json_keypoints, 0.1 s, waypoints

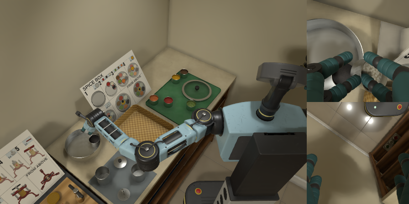R 332 -297 1079, 0 0 -100, 0 100 0, 112, tips 19 -66 131, 19 66 131, -19 66 131, -19 -66 131. L 205 772 952, 40 34 -85, 86 -46 22, 14, tips 19 15 131, 19 -15 131, -19 -2 126, -19 11 131. Base. Camera -553 445 1986, 67 0 -74, -1 -100 0
{"right": {"points": [332.3, -297.2, 1199.5, 332.2, -362.9, 1079.4, 332.3, -231.2, 1079.6], "thumb": [18.6, -65.9, 131.1], "index": [18.6, 65.7, 131.2], "middle": [-18.6, 65.7, 131.2], "ring": [-18.6, -65.7, 131.2]}, "left": {"points": [157.0, 730.2, 1053.7, 219.9, 763.6, 955.5, 190.5, 779.5, 948.1], "thumb": [18.6, 15.5, 131.0], "index": [18.6, -15.0, 130.8], "middle": [-18.6, -2.1, 126.1], "ring": [-18.6, 10.7, 130.5]}, "base": [0.0, 0.0, 0.000]}

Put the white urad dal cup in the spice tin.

{"right": {"points": [333.2, -297.6, 1199.1, 333.1, -363.4, 1079.0, 333.1, -231.7, 1079.1], "thumb": [18.6, -65.8, 131.2]}, "left": {"points": [153.8, 791.2, 1036.5, 214.7, 828.2, 938.5, 184.5, 842.9, 931.2], "thumb": [18.6, 14.9, 131.3], "index": [18.6, -15.3, 130.9], "middle": [-18.6, 7.5, 120.7], "ring": [-18.6, 0.7, 126.2]}, "base": [-0.1, 0.0, 0.000]}
